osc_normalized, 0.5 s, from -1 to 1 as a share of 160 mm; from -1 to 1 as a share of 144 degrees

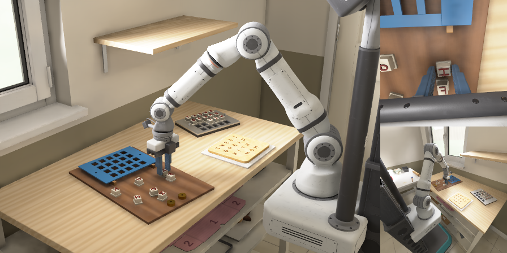R 535 218 36, 0 0 -100, -13 -99 0, 29. Base. Camera -370 1370 834, 52 -76 -40, -82 -57 0

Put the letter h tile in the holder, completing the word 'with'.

[0.001, -0.001, -0.025, 0.000, 0.000, 0.000, 1.00, 0.000, 0.000, 0.000]
